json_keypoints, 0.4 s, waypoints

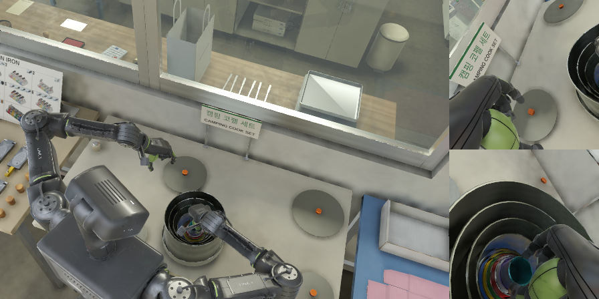R 379 -47 97, -2 1 -100, 57 82 0, 24, tips 15 20 124, 15 73 125, 6 45 63, -10 43 56, -22 42 51. L 440 153 251, -1 -1 -100, -86 50 1, 44, tips 15 -6 124, 15 -88 125, 6 -44 74, -10 -40 66, -21 -39 59. Base. Camera -200 -408 1441, 56 27 -78, 55 -83 9
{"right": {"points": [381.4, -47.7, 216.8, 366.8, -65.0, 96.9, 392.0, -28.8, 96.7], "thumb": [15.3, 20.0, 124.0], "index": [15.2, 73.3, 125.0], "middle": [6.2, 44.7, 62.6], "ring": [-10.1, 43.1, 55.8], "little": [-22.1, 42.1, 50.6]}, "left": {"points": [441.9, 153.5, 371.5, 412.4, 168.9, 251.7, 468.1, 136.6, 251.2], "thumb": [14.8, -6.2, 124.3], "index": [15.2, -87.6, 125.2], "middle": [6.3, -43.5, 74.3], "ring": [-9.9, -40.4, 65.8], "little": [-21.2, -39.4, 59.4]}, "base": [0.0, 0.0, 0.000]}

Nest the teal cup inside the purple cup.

{"right": {"points": [380.7, -46.9, 202.8, 371.2, -58.7, 82.9, 387.6, -35.1, 82.7], "thumb": [16.2, 34.6, 121.3], "index": [16.7, 59.7, 122.3], "middle": [6.2, 44.8, 62.5], "ring": [-10.2, 43.3, 55.7], "little": [-21.7, 42.1, 50.5]}, "left": {"points": [441.6, 152.6, 371.5, 412.0, 168.4, 251.9, 467.8, 135.7, 251.2], "thumb": [14.9, -5.8, 124.0], "middle": [6.4, -43.6, 74.7], "ring": [-9.9, -39.3, 65.6], "little": [-21.4, -39.8, 59.0]}, "base": [0.2, 0.0, 0.000]}
